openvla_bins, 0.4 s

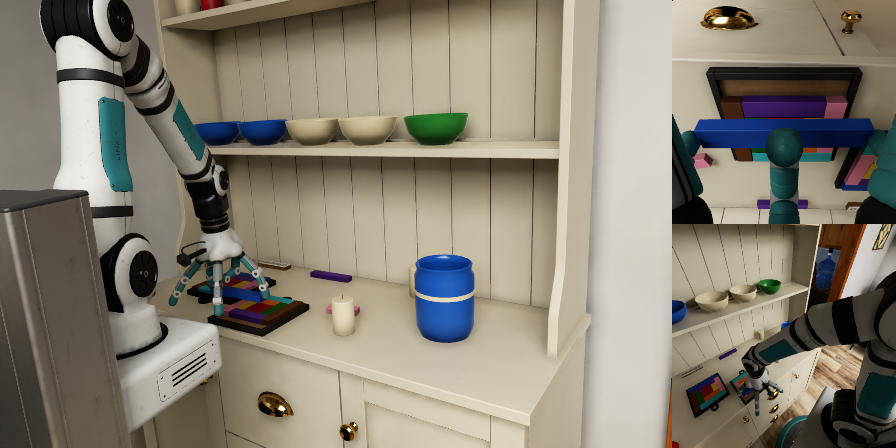R -234 151 1184, 12 94 31, -4 -30 95, 134, tips 0 -119 127, 112 -36 129, 50 68 146, 13 -17 93, -81 -25 146. Base. Camera 489, -6 -97 -23

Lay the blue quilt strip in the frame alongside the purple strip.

127 158 133 128 128 127 192 128 128 128 128 128 128 128 128 128 128 128 128 128 128 128 128 128 128
